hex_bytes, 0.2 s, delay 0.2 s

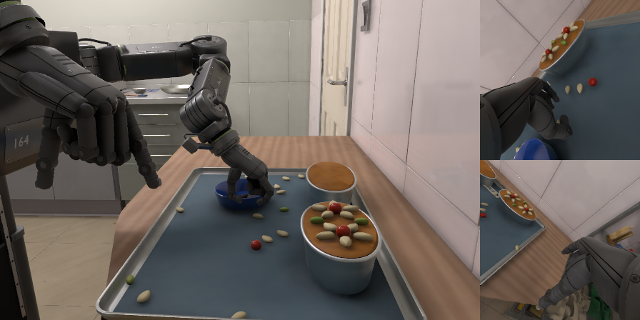R -129 108 321, 0 100 0, 100 0 -7, 61, tips 12 -11 103, 13 89 104, 5 36 62, -8 33 55, -18 33 50. L 12 293 694, 0 100 1, -95 -1 32, 17, tips 14 -19 91, 14 -60 92, 5 -37 62, -8 -34 55, -18 -33 48. Base. Camera 1273, -1 28 96, 100 2 0

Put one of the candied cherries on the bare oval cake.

7FC7FD8008008008003F38008008008008008008008008008008008008008008008E875B88B7F68028CCCA880080080080080080080080080080080080080C800812800800800
